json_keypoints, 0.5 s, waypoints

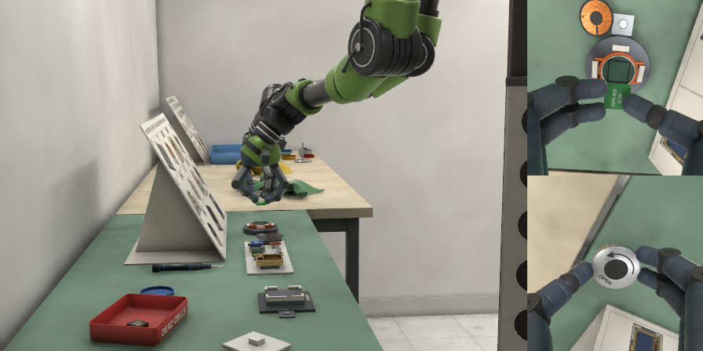R 531 -223 59, -2 1 -100, -86 51 2, 39, tips 0 -29 145, 12 27 146, -12 27 146. L 457 -31 66, 0 0 -100, 92 39 0, 12, tips 0 15 129, 12 -15 131, -12 -15 131. Base. Camera -64 1394 356, 34 -93 -15, -94 -34 -2
{"right": {"points": [533.3, -223.9, 179.3, 556.5, -237.9, 58.8, 506.1, -208.1, 59.8], "thumb": [0.0, -28.5, 145.1], "index": [11.5, 27.0, 146.2], "middle": [-11.5, 27.2, 146.4]}, "left": {"points": [456.8, -31.1, 185.5, 471.9, -24.7, 65.6, 442.3, -37.3, 65.5], "thumb": [0.0, 14.6, 128.8], "index": [11.5, -14.6, 130.8], "middle": [-11.5, -14.7, 130.6]}, "base": [0.0, 0.0, 0.000]}

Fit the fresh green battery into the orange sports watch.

{"right": {"points": [532.2, -220.8, 180.5, 549.2, -231.4, 60.2, 511.7, -209.2, 60.9], "thumb": [0.0, -21.3, 143.9], "index": [11.5, 21.8, 145.1], "middle": [-11.5, 20.9, 145.4]}, "left": {"points": [455.6, -27.8, 184.0, 465.1, -24.0, 64.0, 446.7, -31.8, 64.0], "thumb": [0.0, 9.4, 126.2], "index": [11.5, -11.4, 129.5], "middle": [-11.5, -10.6, 128.6]}, "base": [-0.2, 0.4, 0.000]}
